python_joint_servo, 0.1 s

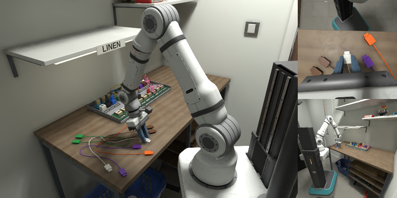R joints 43 30 125 -7 45 -8, 303 -250 18, -30 17 -94, 49 87 0, 21. Torso joints 471. Base. Camera 268 553 651, 1 -88 -47, -100 1 -4
arm.servo_j([0.750, 0.529, 2.181, -0.115, 0.780, -0.139])
arm.gripper.move(0.021)
torso.move(0.471)
base.move(0.000, 0.000, 0.000)

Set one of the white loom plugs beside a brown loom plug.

arm.servo_j([0.749, 0.527, 2.183, -0.114, 0.780, -0.138])
arm.gripper.move(0.000)
